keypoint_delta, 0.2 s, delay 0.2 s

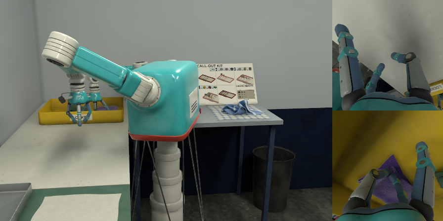R -415 537 1923, 0 100 -1, -12 1 99, 0, tips 0 -2 122, 77 0 121, 0 12 121, -80 0 120. L -364 413 1370, 1 100 0, -97 1 -24, 24, tips 0 19 123, 92 0 112, 0 -19 123, -95 0 109. Base. Camera 573, 0 26 97, 100 0 0

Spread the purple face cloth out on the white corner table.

R496499502499500500499500500t500527475i498500501m500463467r505500502 L500500500504500501496500499t500500500i504500496m500500500r499500499
